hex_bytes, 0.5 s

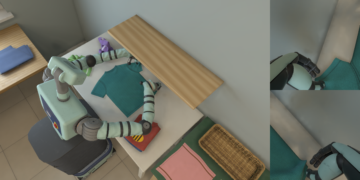R 165 1238 742, 1 100 1, 75 -1 66, 13, tips 14 28 103, 17 52 104, 3 55 105. L 40 1238 1002, -2 99 13, -98 1 -20, 19, tips 13 -24 104, 18 -55 105, 3 -56 105. Base. Camera 1276, 0 86 51, 100 0 0

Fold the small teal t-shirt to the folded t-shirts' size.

8127FE8EF800800800C237FA80080A80080180080080480781B7D18F87FA82D7F6C1280083D8098007D6808800800800800800800
